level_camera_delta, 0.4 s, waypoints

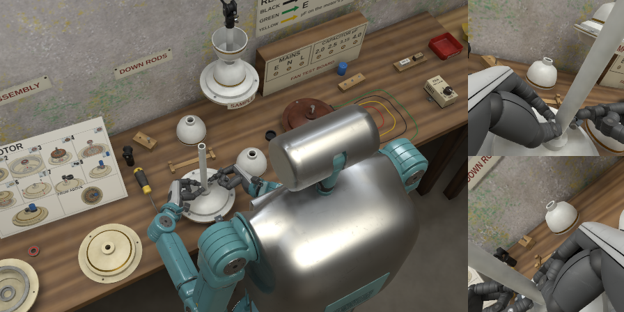R -52 1485 850, -97 22 -12, -7 24 97, 0, tips 21 44 80, 18 47 124, 6 44 75. L -94 1498 830, 75 48 44, 51 0 -86, 0, tips 16 -37 124, 16 -57 125, 7 -45 63. Base. Camera 2452, 1 84 53, 100 -1 0

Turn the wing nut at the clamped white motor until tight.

R497530506500500500500t500501501i499501500m500500500 L500500500t500487496i502512495m500500500 B500500500
